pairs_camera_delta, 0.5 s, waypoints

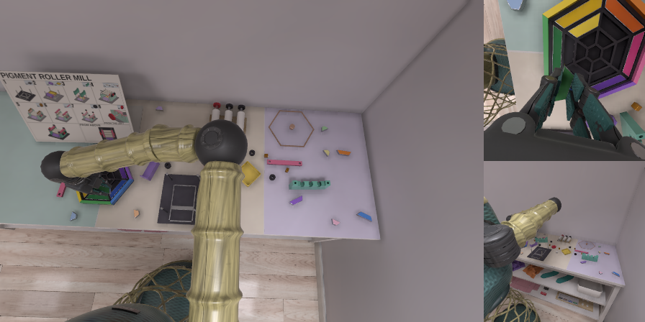R -514 99 899, -5 36 93, 27 -89 36, 18. Base. Camera 1000, 5 -35 -93

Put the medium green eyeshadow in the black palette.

position x=-47 y=+4 z=+33 rotation rx=+1.4 ry=-4.2 rz=-10.8 grip=-10 | base forward=+0 left=+0 turn_left=+0.0
